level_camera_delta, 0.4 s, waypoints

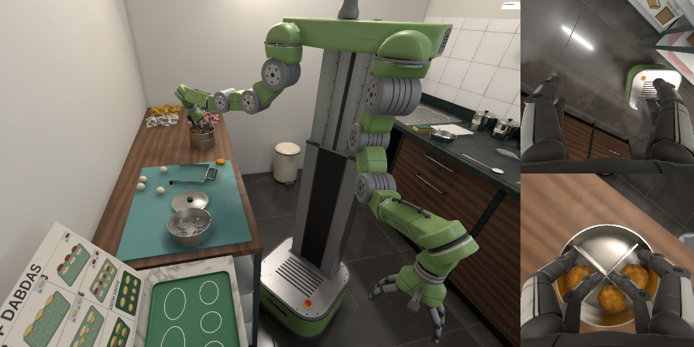R -325 601 1415, 25 91 32, 79 0 -61, 86, tips 19 -51 147, 18 51 147, -18 9 147, -18 -13 148. L 384 625 347, 0 100 0, -73 0 68, 126, tips 18 74 147, 18 -74 147, -18 -74 147, -18 74 147. Base. Camera 708, 2 54 84, 100 -3 0

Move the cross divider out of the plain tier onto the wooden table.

R500472500t500500500m500483491r500514494 L500500500500500500500
